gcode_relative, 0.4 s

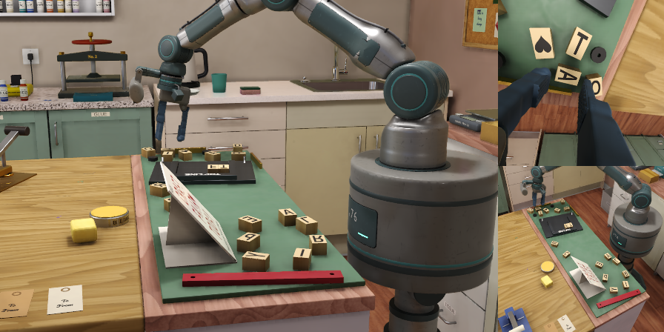R 545 -507 71, 19 -1 -98, 98 -11 19, 44. Base. Camera 817 1267 429, -28 -93 -24, -96 29 0

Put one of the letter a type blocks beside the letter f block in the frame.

G91 G1 X0.9 Y-5.2 Z-3.8 A0.2 B-0.2 C-1.8 S44.5
